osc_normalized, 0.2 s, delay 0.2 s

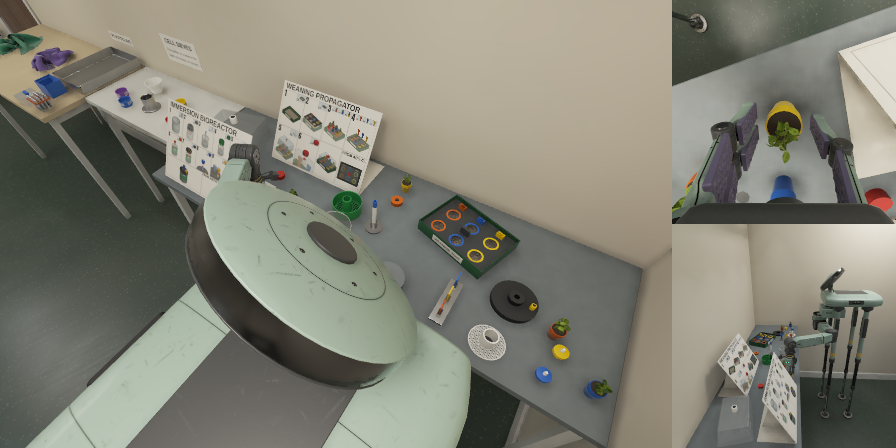R 491 551 844, 0 0 -100, 32 95 0, 56. Base. Camera 17 -138 1736, 49 39 -78, 57 -82 -5

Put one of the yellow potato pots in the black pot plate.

[0.000, 0.000, 0.000, 0.000, 0.000, 0.000, 0.43, 0.000, 0.000, 0.000]
